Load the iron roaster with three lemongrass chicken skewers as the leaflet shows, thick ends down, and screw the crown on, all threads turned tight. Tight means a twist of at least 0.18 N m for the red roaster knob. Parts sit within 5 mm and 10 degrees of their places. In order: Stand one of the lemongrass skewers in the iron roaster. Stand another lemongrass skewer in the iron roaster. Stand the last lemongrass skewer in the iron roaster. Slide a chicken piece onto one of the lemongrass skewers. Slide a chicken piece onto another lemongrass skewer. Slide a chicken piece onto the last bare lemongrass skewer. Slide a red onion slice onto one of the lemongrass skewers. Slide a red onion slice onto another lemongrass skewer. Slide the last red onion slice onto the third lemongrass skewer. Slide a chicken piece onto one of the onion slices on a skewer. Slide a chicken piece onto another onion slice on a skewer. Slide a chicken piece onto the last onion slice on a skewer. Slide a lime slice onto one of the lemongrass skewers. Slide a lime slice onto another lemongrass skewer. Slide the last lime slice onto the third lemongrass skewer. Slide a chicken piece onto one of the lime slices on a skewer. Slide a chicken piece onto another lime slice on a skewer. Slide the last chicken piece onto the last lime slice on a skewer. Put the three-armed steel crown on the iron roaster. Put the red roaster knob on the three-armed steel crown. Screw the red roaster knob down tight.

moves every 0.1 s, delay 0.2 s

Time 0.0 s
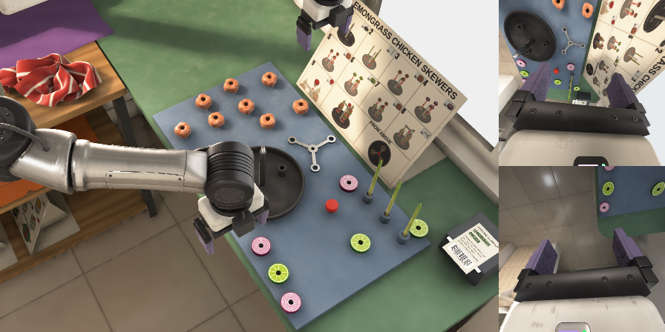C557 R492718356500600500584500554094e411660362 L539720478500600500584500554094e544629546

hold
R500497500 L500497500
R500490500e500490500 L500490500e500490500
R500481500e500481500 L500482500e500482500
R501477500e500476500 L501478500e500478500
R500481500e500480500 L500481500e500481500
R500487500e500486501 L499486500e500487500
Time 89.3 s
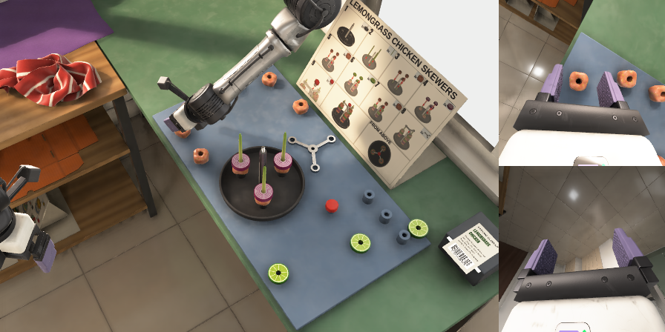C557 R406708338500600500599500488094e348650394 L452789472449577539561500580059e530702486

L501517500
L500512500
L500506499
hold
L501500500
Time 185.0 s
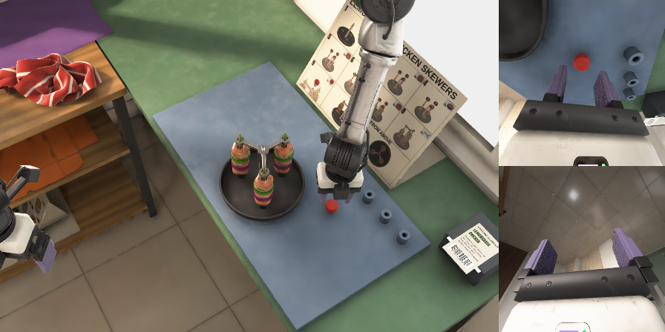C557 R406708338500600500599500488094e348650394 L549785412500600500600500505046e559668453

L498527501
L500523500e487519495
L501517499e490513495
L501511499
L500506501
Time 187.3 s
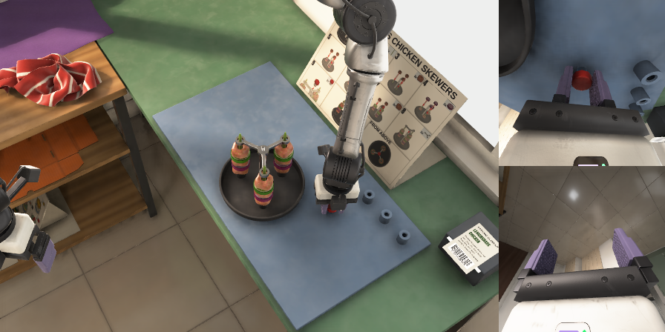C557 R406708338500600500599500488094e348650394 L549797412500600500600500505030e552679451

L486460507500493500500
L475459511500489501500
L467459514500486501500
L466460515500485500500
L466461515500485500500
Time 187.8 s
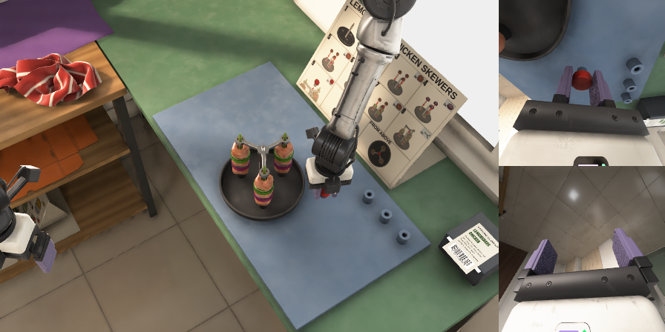C557 R406708338500600500599500488094e348650394 L539779416500600500598500520030e561663455

L465461515500485500500
L465461515500485501500
L465462515501485501500
L463467516501486500500
L461475517500489500500
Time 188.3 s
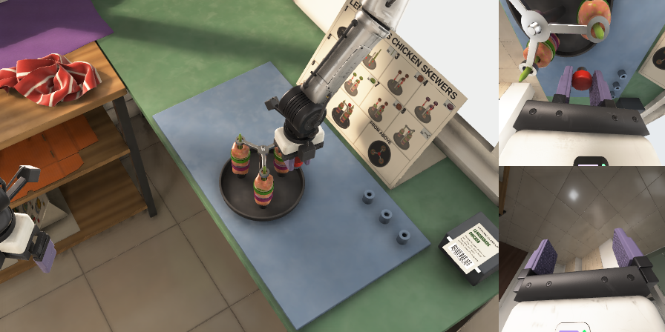C557 R406708338500600500599500488094e348650394 L522758424500600499589500545030e566652457

L465487515500494500500
L474496511500497500500
L486500506
L495500502
hold
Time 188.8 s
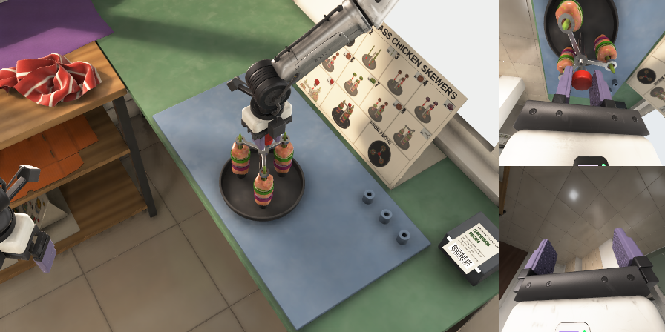C557 R406708338500600500599500488094e348650394 L507752430500600499584500555030e565655458

hold
hold
L500506500
L500512501
L499513501
L500509500
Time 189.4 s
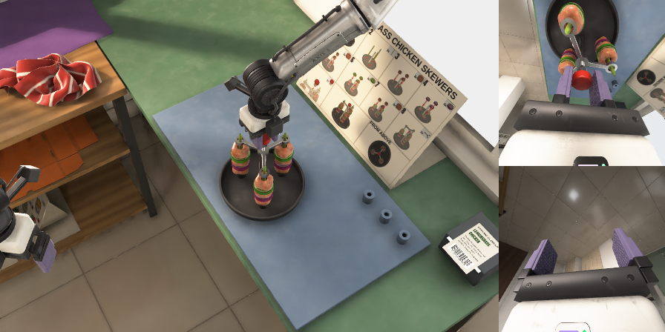C557 R406708338500600500599500488094e348650394 L507753430500600500584500555030e564657458

L501505499
L500502500500501501500
hold
hold
L500501499500521500500
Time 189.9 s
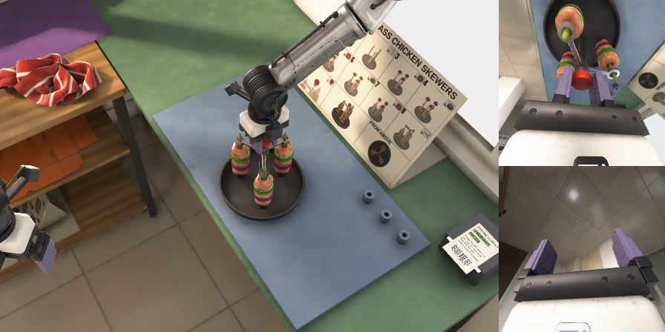C557 R406708338500600500599500488094e348650394 L507756430500600500584500554030e564659459

L500502499500543500500
L500502499500554500500
L500502500500555500500
L500502500500556500500
L500502500500555500500
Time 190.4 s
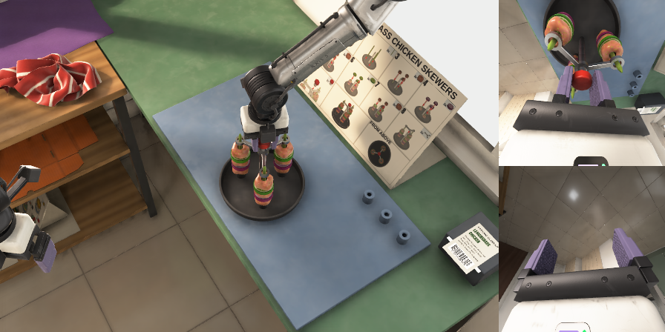C557 R406708338500600500599500488094e348650394 L507756430500600500600500499030e564658456

L500502499500555500500
L500502499500556500500
L500502500500556500500
L500502500500555500500
L500502500500555500500e499497491
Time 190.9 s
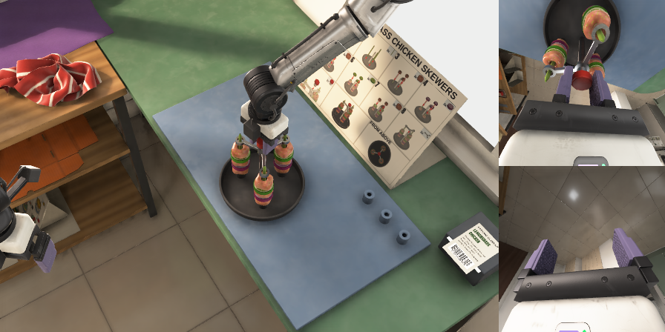C557 R406708338500600500599500488094e348650394 L507756430500600500563500422030e564657454

L500502500500555500500
L500502499500556500500
L500501500500556500500
L500501500500555500500
L500502500500555500500
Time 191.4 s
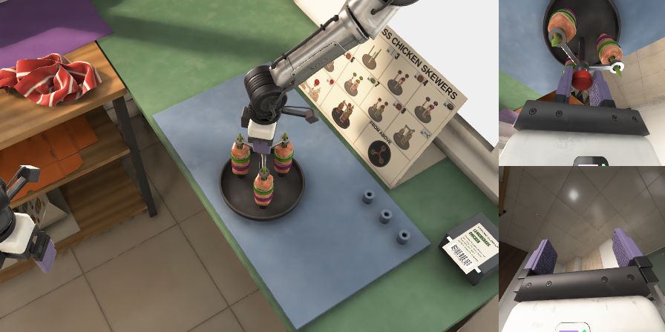C557 R406708338500600500599500488094e348650394 L507756430500600500471500404030e564655451

L500502500500555500500
L500502500500556500500
L500502500500556500500
L500502500500555500500
L500502500500555500500
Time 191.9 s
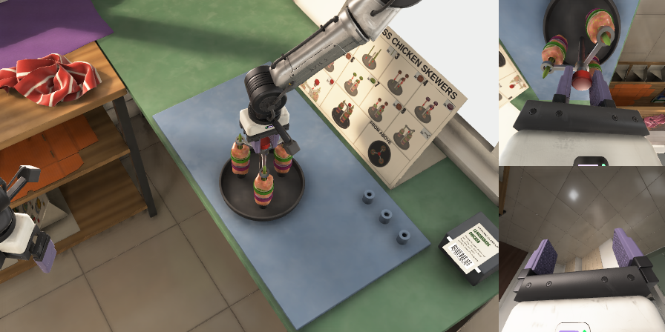C557 R406708338500600500599500488094e348650394 L507756430500600500402500481030e563654448

L500502500500555500500
L500502500500556500500
L500501500500552500500
L500501500500534500500
hold
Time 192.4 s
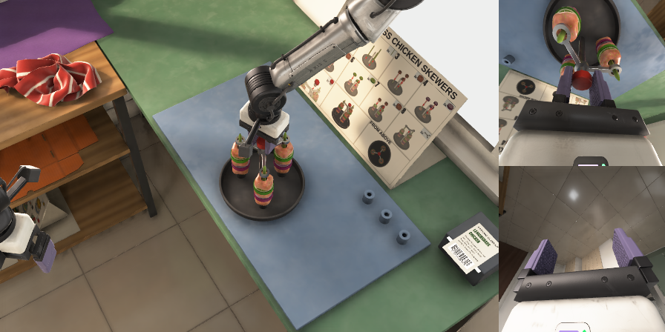C557 R406708338500600500599500488094e348650394 L507757430500600500429500570030e563653446

hold
hold
L500501500500500500510
hold
hold
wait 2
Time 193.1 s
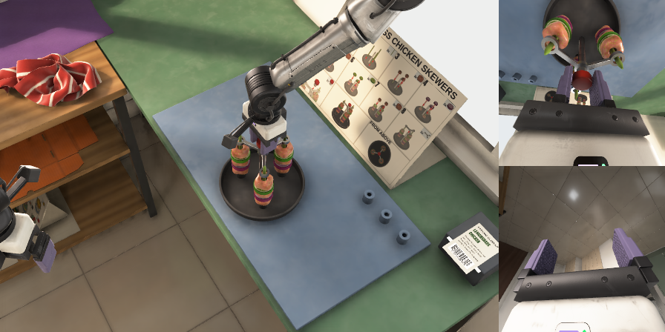C557 R406708338500600500599500488094e348650394 L507757430500600500445500583031e563653446

hold
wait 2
L500500500500479500500
L500500500500457500500
L500500500500447500500
L500500500500446500500
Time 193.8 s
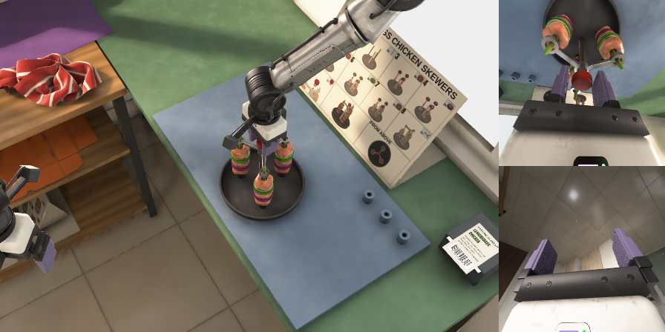C557 R406708338500600500599500488094e348650394 L507757430500600500430500571040e563654446

L500500500500446500500
L500500500500446500500
L500500500500446500500
L500500500500446500500
L500501500500446500500e500501501
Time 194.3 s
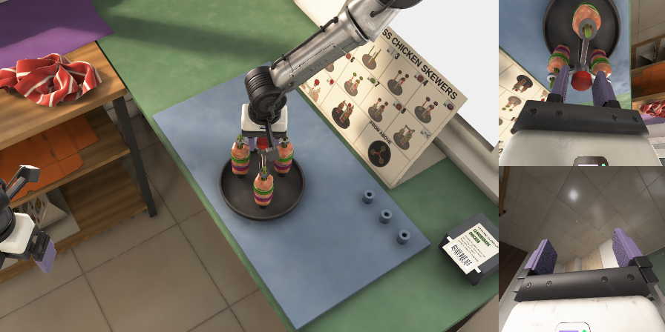C557 R406708338500600500599500488094e348650394 L507757430500600500401500483040e563655449

L500501500500446500500
L500500499500446500500
L500500500500446500500
L500500500500446500500
L500500500500446500500
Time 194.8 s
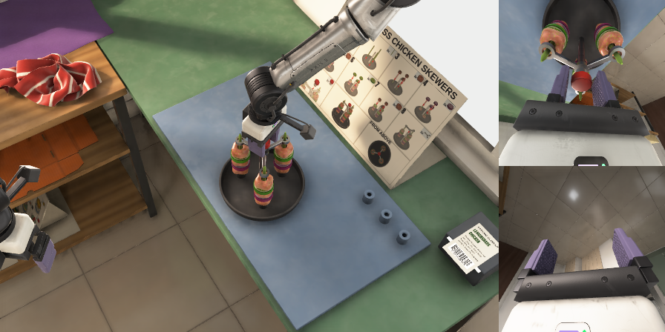C557 R406708338500600500599500488094e348650394 L507757430500600500458500409040e564656451

L500500500500446500500
L500500500500446500500
L500500500500446500500
L500500500500446500500
L500500500500447500500
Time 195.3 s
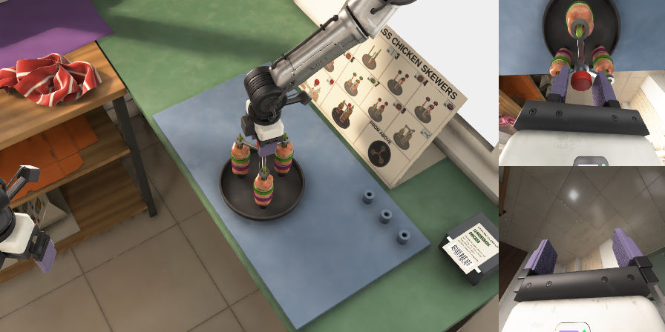C557 R406708338500600500599500488094e348650394 L507757430500600500551500414040e564657454

L500500500500446500500
L500500500500446500500
L500500500500446501500
L500500500500447501500
L500500500500446500500e500502504
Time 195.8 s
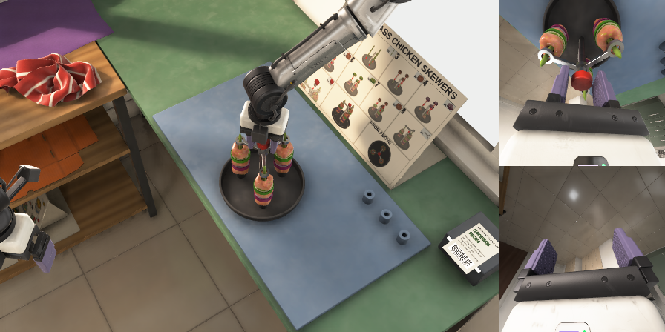C557 R406708338500600500599500488094e348650394 L507757430500600500600500493040e564659457

L499500500501446500500
L499500500500446500500
L500500501500446500500
L500500501500450500500
L500500499500468500500
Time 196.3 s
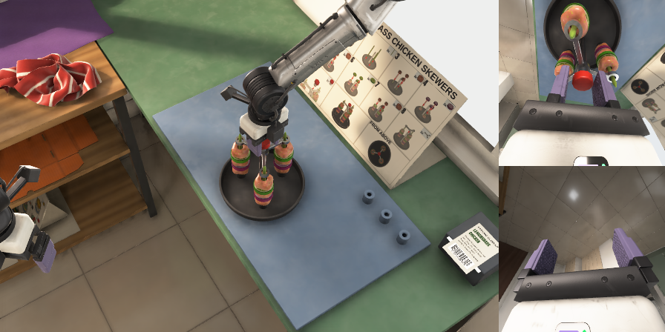C557 R406708338500600500599500488094e348650394 L506757430500600500562500578040e564660460

L500500499500487500500
hold
hold
L500500500500501500485
hold
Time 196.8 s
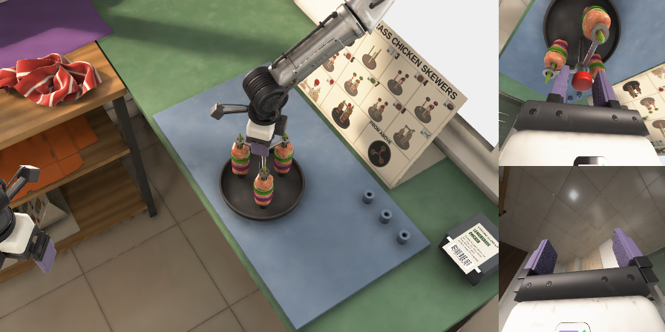C557 R406708338500600500599500488094e348650394 L506757430500600500528500596040e563661461

L500500500500500500500
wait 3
L500500500500500500492
hold
hold
L500500500500521500500
L500500500500543500500
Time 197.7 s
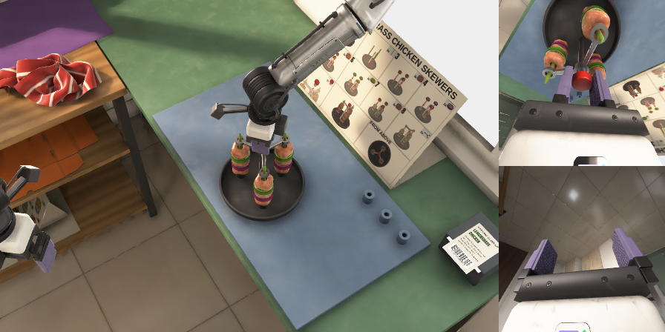C557 R406708338500600500599500488094e348650394 L506757430500600500529500596030e563661461

L500500499500554500500
L500500499500554500500
L500500499499554500500
L500500499499554500500
L500500499500554500500
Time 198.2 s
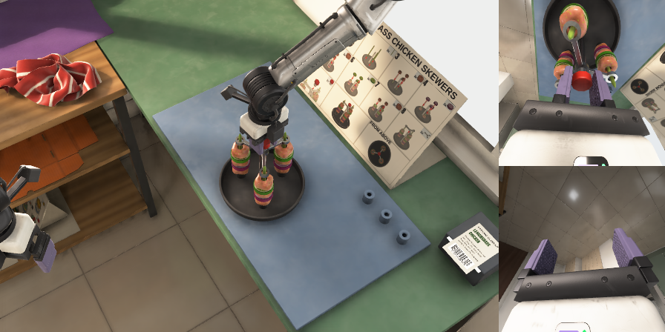C557 R406708338500600500599500488094e348650394 L507757430500600500587500549030e564659458

L500500499500554500500
L500500499500554500500
L500500499500554500500
L500500499500553500500
L499500499500554500500
